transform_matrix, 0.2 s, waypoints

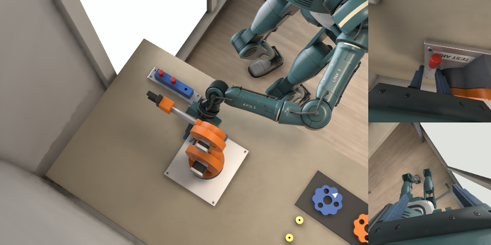R 218 -188 287, 0 0 -100, 0 -100 0, 110. L 638 203 26, 63 23 -74, -34 94 1, 29. Base. Camera 796 546 1548, -11 -26 -96, -85 53 -5
right matrix: 1.000 0.000 0.000 0.218 0.000 -1.000 0.000 -0.188 0.000 0.000 -1.000 0.287; gripper: 0.110
left matrix: -0.700 -0.336 0.630 0.638 -0.243 0.942 0.232 0.203 -0.672 0.009 -0.741 0.026; gripper: 0.029
base: 0.000 0.000 0.000

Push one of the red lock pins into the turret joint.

left matrix: -0.699 -0.341 0.629 0.620 -0.247 0.940 0.235 0.196 -0.671 0.009 -0.741 0.033; gripper: 0.036
